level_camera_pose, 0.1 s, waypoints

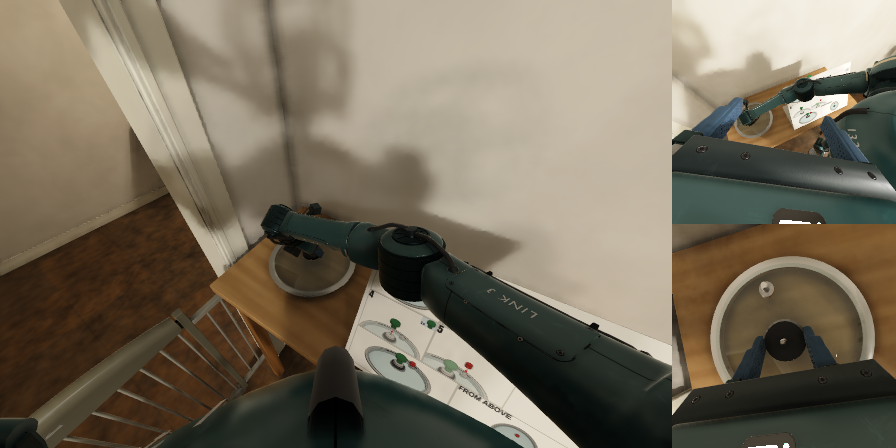R -73 521 464, 25 88 40, 85 0 -53, 53. L -148 -15 132, 67 58 47, 42 23 -88, 110. Base. Head 0 42. Camera 1431, 0 67 74, 100 0 0
R482630366525588540585500447053 L463496283567558547542523412110 B500500500 E500500

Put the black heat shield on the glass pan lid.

R482630366525588539585500447066 E501498
